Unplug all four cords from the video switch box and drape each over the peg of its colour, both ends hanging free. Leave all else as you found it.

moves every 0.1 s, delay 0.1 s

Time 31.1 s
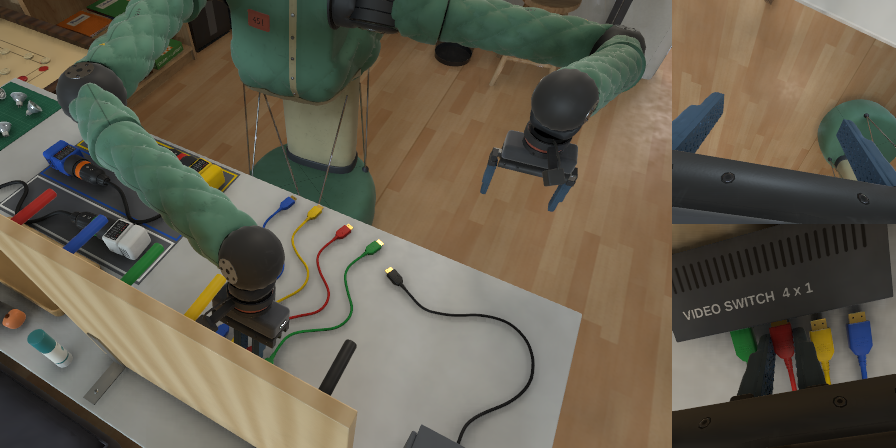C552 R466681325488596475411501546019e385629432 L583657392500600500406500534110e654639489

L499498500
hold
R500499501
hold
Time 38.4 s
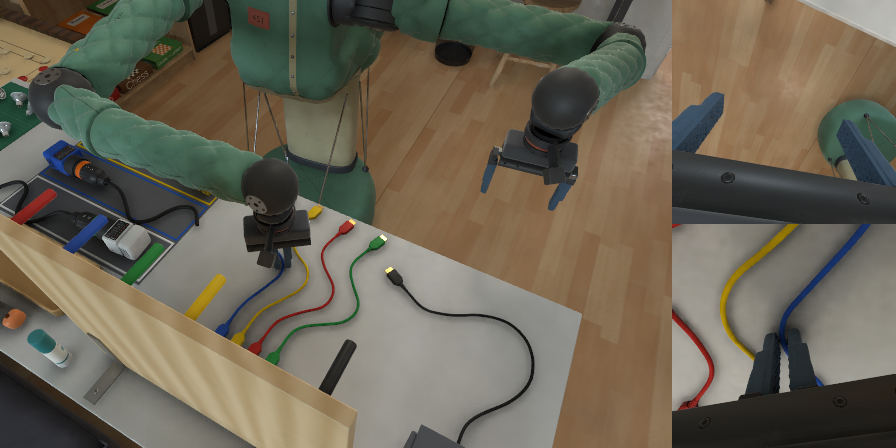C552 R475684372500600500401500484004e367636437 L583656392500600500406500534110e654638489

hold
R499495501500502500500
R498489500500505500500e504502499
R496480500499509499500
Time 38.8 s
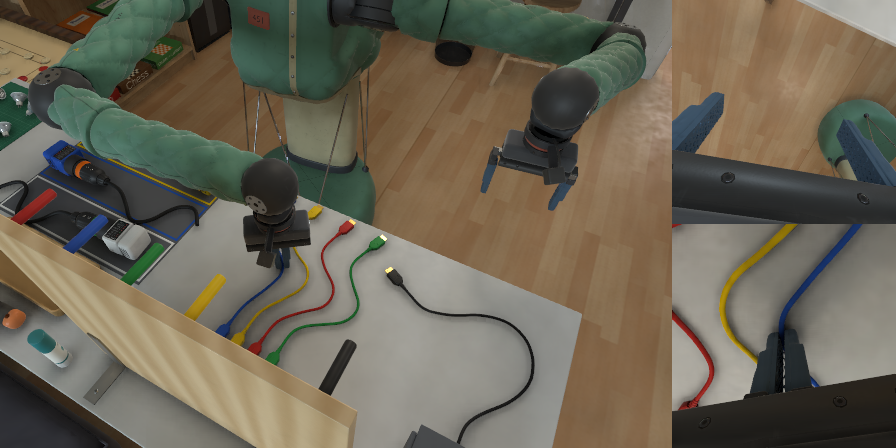C552 R475684372500600500401500485004e367635437 L583656392500600500406500534110e654638489

R494471500499513499500
R493463500499516499500
R493461500498517499500
R493461499498518499500
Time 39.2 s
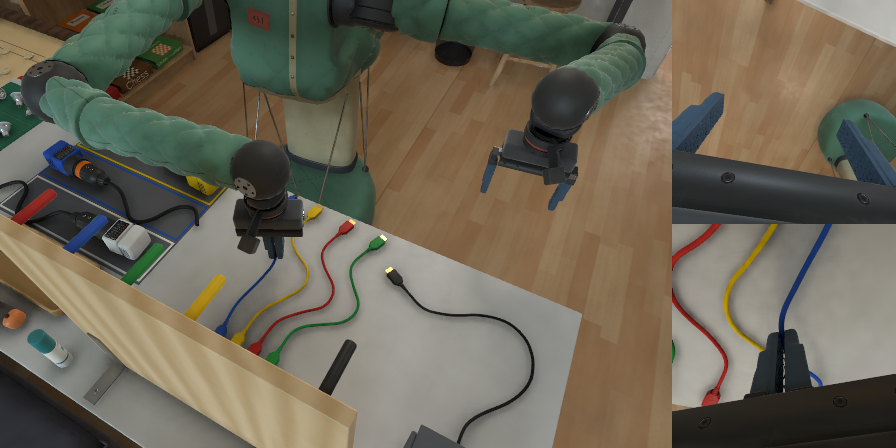C552 R472672371501600499400501504004e365631438 L583656392500600500406500534110e654639489

R492462498499518499500
R491465497499519499500
R491468495498518499500
R490470494498518499500
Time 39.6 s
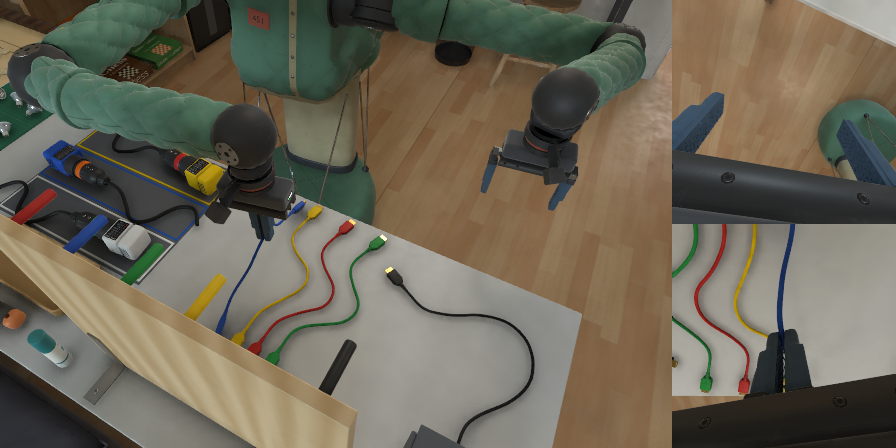C552 R469657370502600496405503531004e363623439 L583656392500600500406500534110e654639489

R490471492498518499500
R490472491498518499500
R490474491499518499500
R490475491499518499500
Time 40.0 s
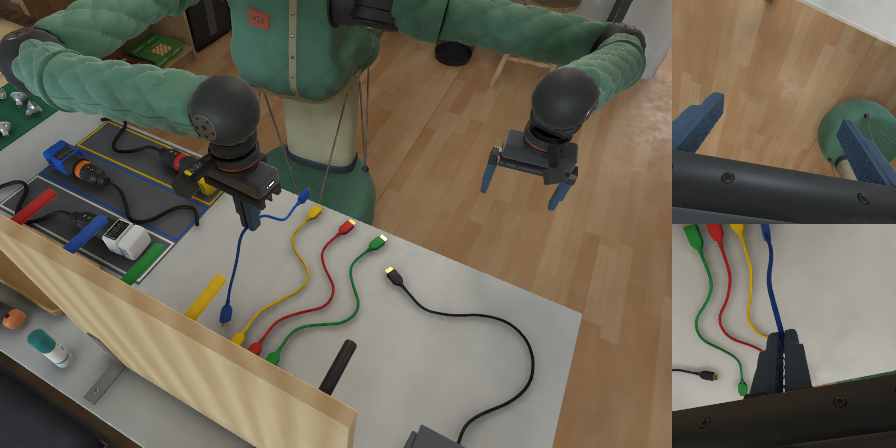C552 R465644366502600493417505556004e362616440 L583656392500600500406500534110e654639489

R489474491498519499500
R490474492498518499500
R490474491498518499500e507477501
R490474491498518499500e506471503
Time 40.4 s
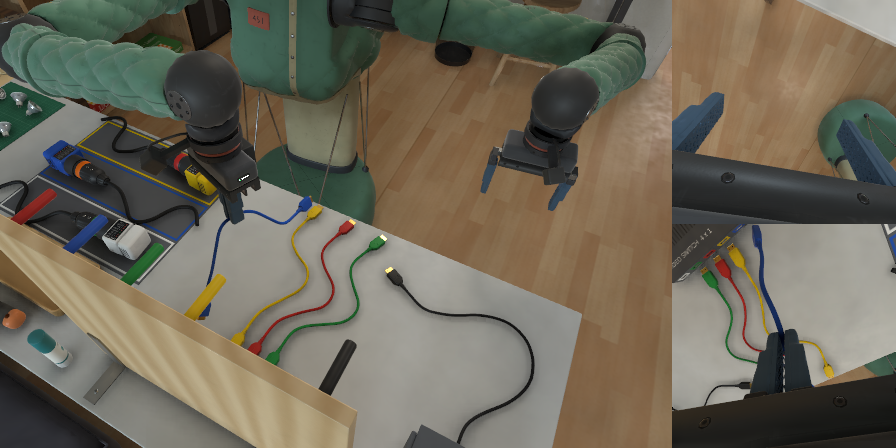C552 R462635362501600491433507574004e362610440 L583656392500600500406500534110e654639489

R489473492498518499500e507477502
R489473492498518499500
R490475491498518499500
R490474491498518499500
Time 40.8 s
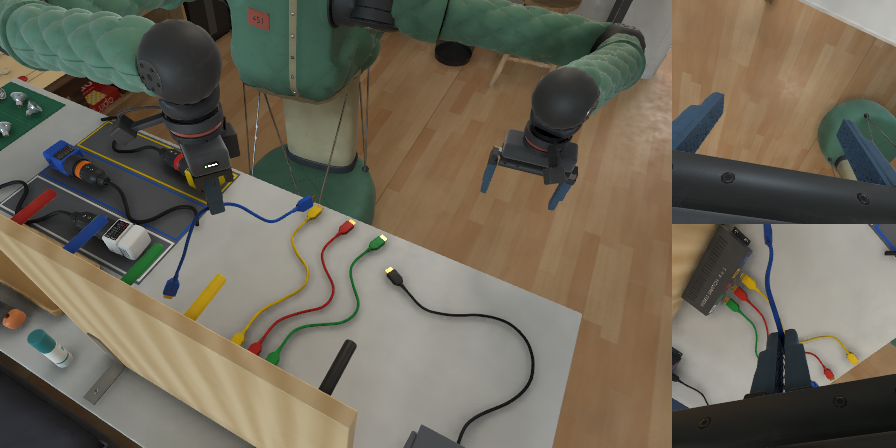C552 R457623357500599488459511591004e362599442 L583656392500600500406500534110e654639489

R489474491498518499500
R489475492498518499500
R490474492498518499500
R490474491498518499500
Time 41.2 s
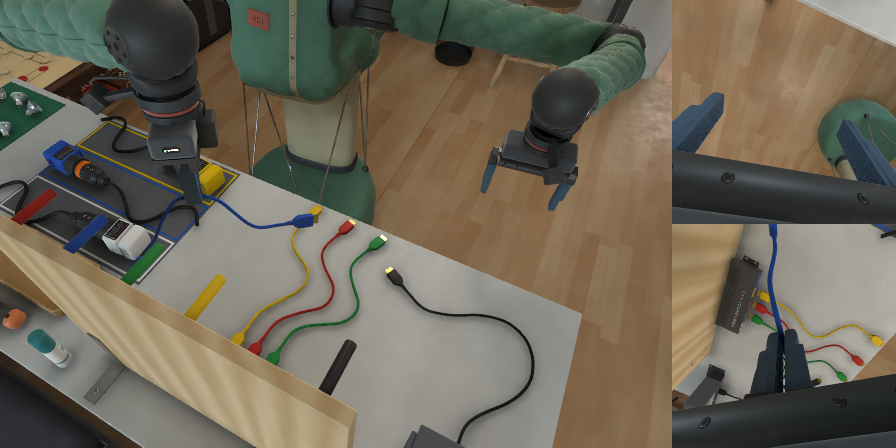C552 R453614353498599486482513598004e365592443 L583656392500600500406500534110e654639489

R490474492498518499500
R489474492498518499500e516482500
R489474492498518499500e517474503
R489473491498519499500e519477502
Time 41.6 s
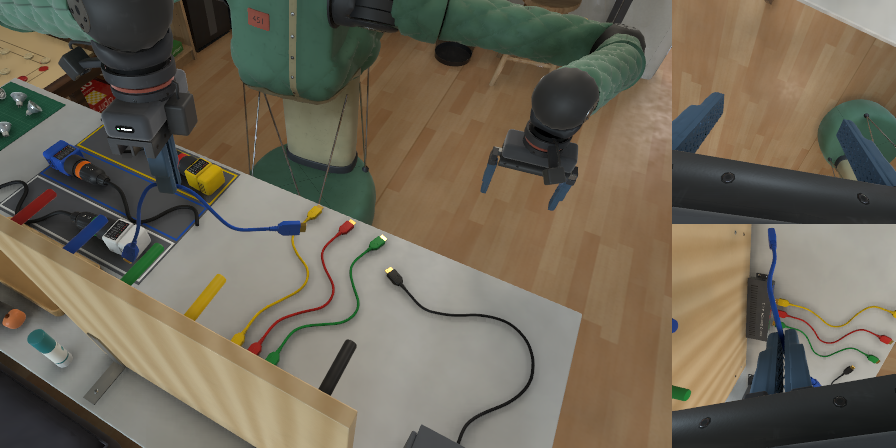C552 R448602348495599485513515598004e368585445 L583656392500600500406500534110e654639489

R489474490498518499500e521486499
R486478484498516499500
R481484475499512499500
R479491469499507500500
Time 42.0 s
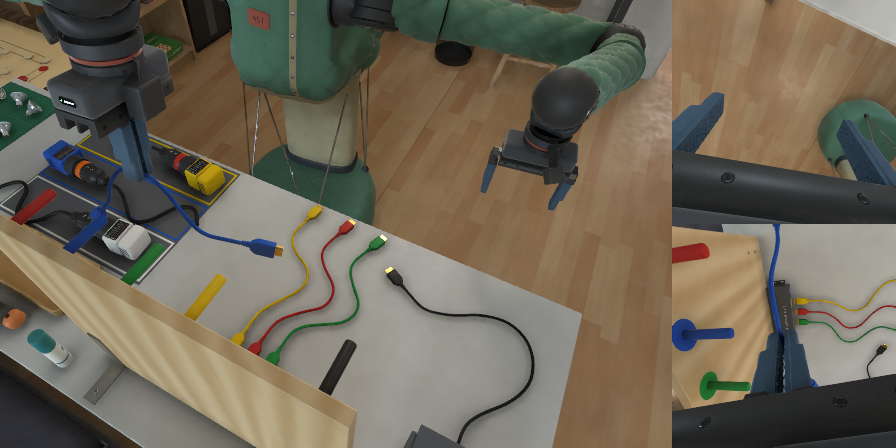C552 R444592342493599485539517590004e373576447 L583656392500600500406500534110e654639489

R480497469499503500500
R482500471
R484502474
R489504483
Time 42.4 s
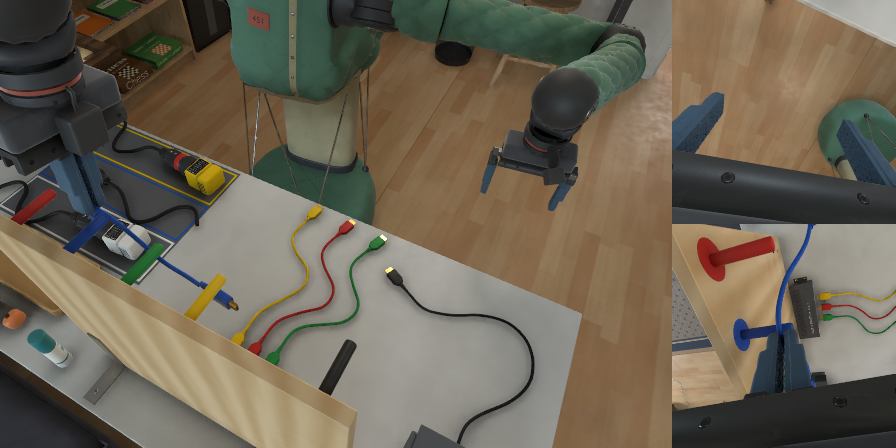C552 R435590327493599485546516587004e385576443 L583656392500600500406500534110e654639489

R494507493
R498506499
hold
hold
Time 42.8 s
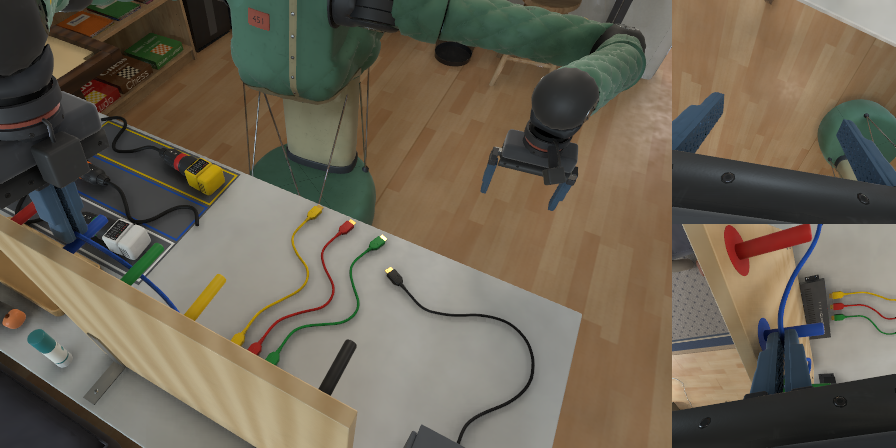C552 R433593322492598485546517587004e389578442 L583656392500600500406500534110e654639489

hold
hold
R499499503
hold
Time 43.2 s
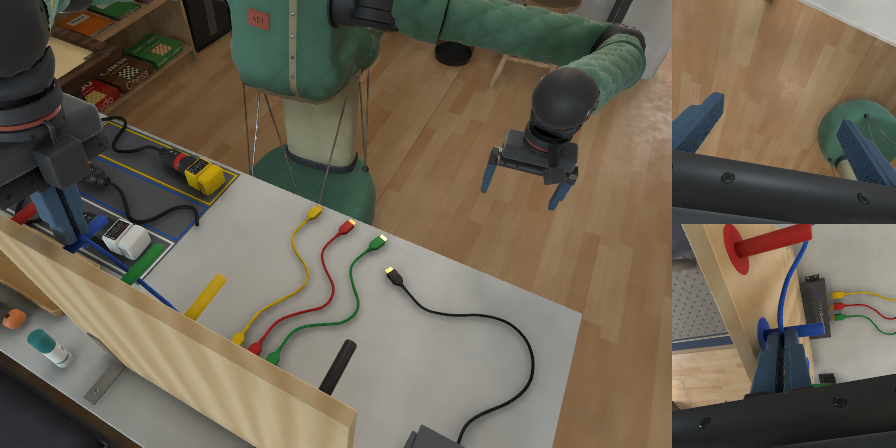C552 R433593322492598485545517587004e389578442 L583656392500600500406500534110e654639489

R498499503
hold
hold
R500499502
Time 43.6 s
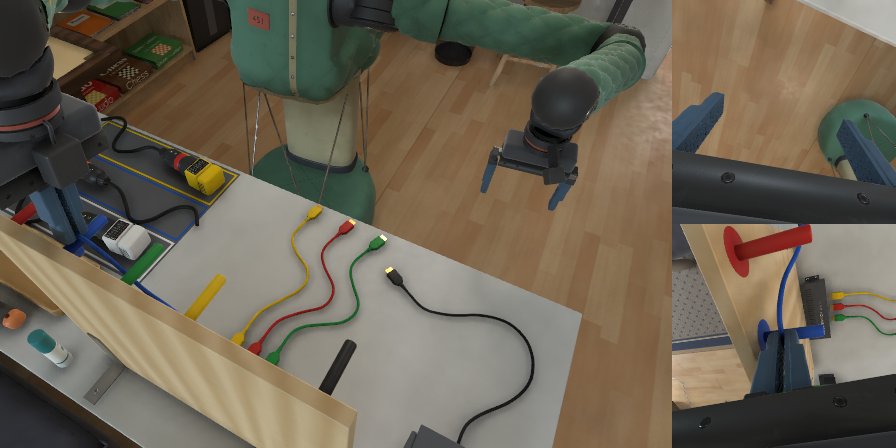C552 R432593322492598485545517587004e388578442 L583656392500600500406500534110e654639489

hold
hold
hold
hold
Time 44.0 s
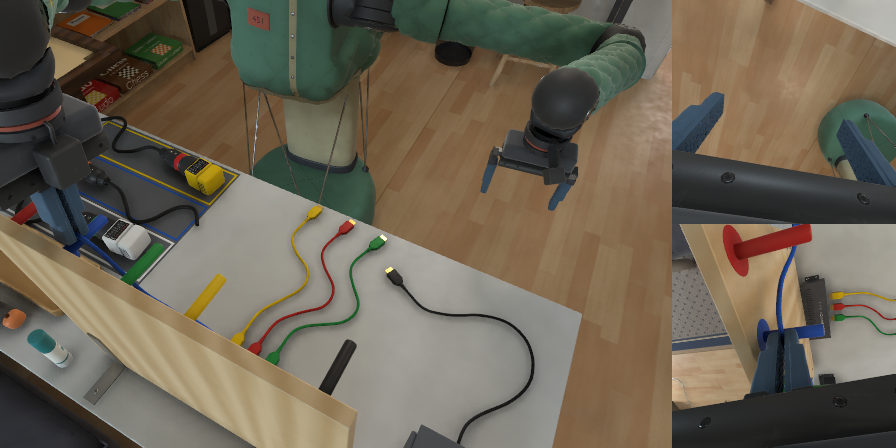C552 R433593322492599485545517587004e389578442 L583656392500600500406500534110e654639489

hold
hold
hold
hold
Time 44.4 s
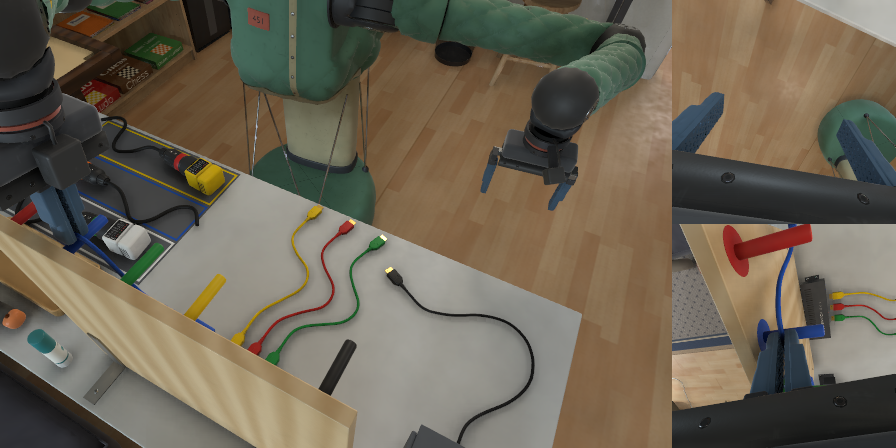C552 R433593322492599485545517587004e389578442 L583656392500600500406500534110e654639489

hold
hold
hold
hold
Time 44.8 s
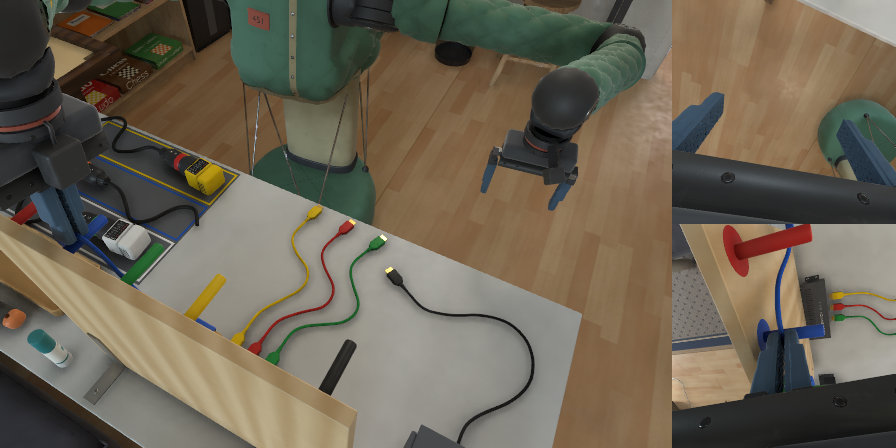C552 R433593322492599485545517587004e389578442 L583656392500600500406500534110e654639489

hold
hold
hold
hold
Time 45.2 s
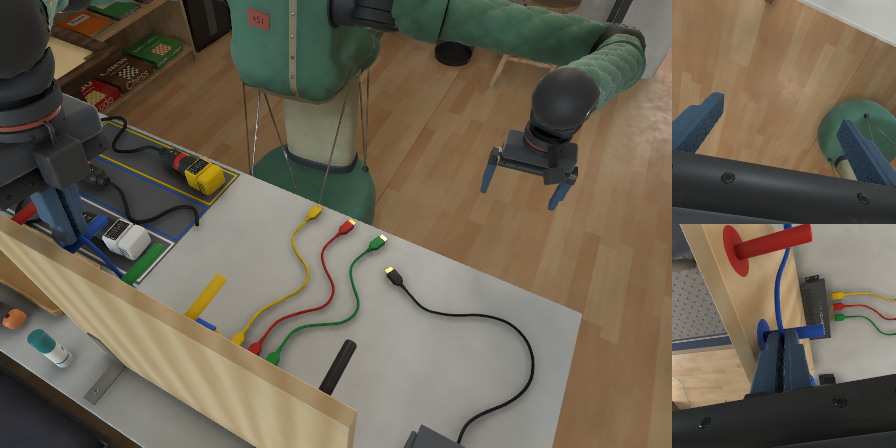C552 R433593322492599485545517587004e389578442 L583656392500600500406500534110e654639489

hold
hold
R499499503500500500518
hold
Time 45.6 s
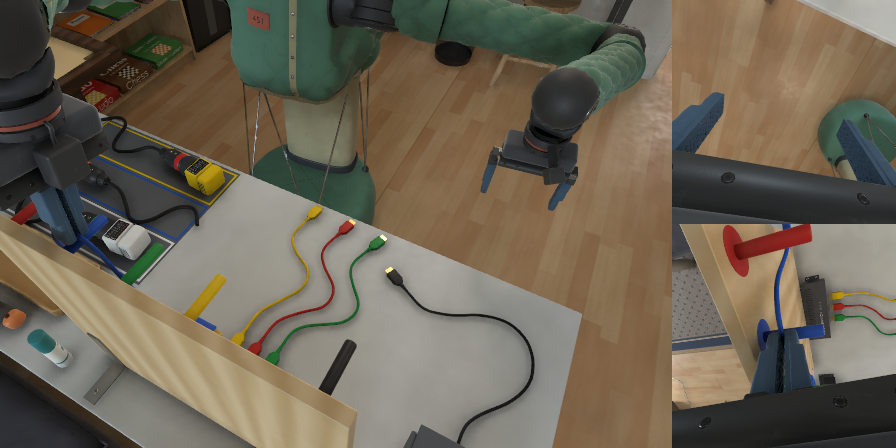C552 R433593322492599485545517587004e389578442 L583656392500600500406500534110e654639489

hold
R500498502
R500493503
R501485505
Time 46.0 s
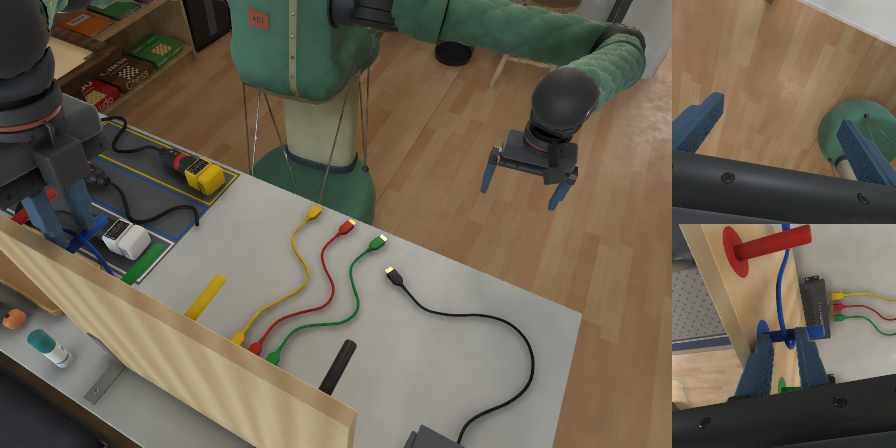C552 R433593322492599485545517587022e389578442 L583656392500600500406500534110e654639489

R506483515500496500500
R515487531501489500500
R520495541501484501500
R523500545502482501500
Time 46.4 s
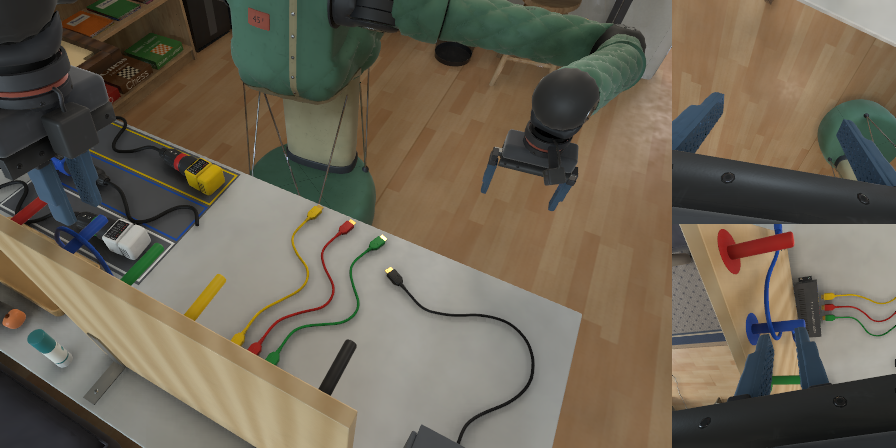C552 R436588328493599485539517591022e384575444 L583657392500600500406500534110e654639489

R524506543502481500500
R524511537502481500500
R522518530503481500500
R521524522503480501500
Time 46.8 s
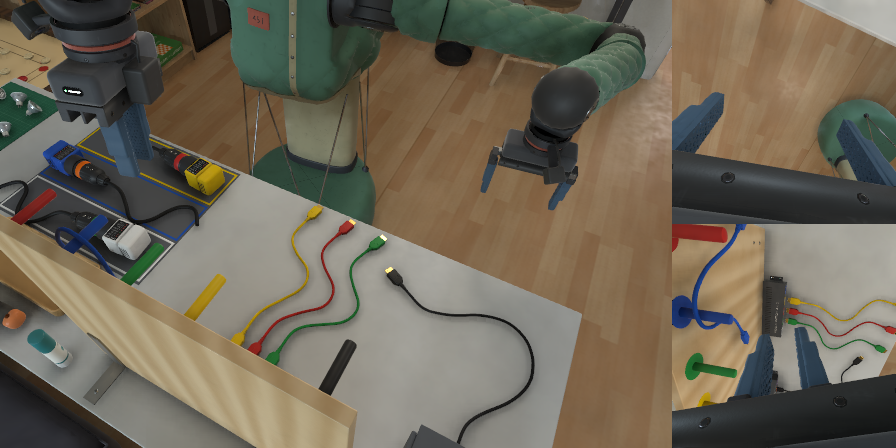C552 R446591346496599485512516598022e371576447 L583656392500600500406500534110e654639489

R518530515503481501500
R518534511502481500500
R517535508502481500500
R517535507502481501500
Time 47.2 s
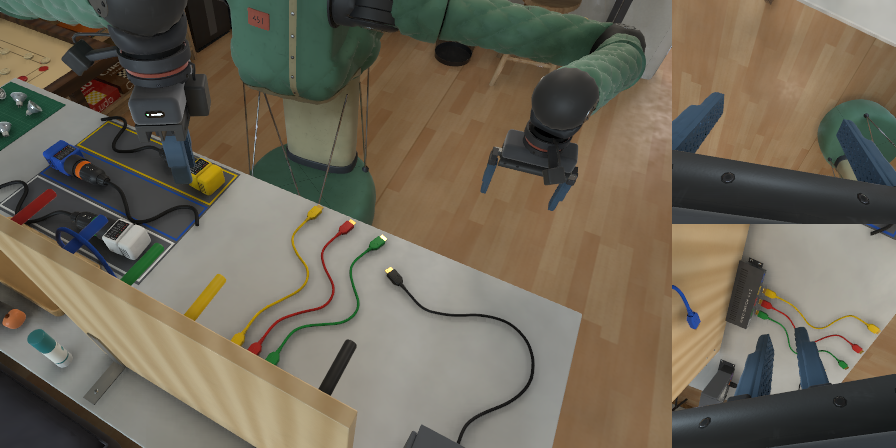C552 R454604353498599487484512598022e368583445 L583656392500600500406500534110e654639489

R518535508502481501500
R517535508502481500500
R516534507502481500500
R516534507502481501500 L499498501
